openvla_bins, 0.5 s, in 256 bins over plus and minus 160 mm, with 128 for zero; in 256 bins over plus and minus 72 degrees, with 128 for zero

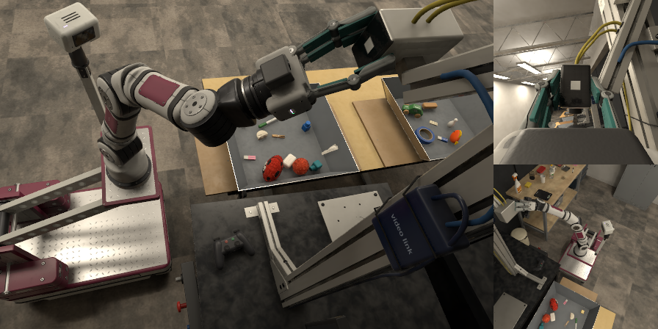R 158 -150 395, 88 -32 -35, 22 93 -30, 50. Camera 1374, 14 -49 -86

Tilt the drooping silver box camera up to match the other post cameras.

131 126 116 161 123 136 81
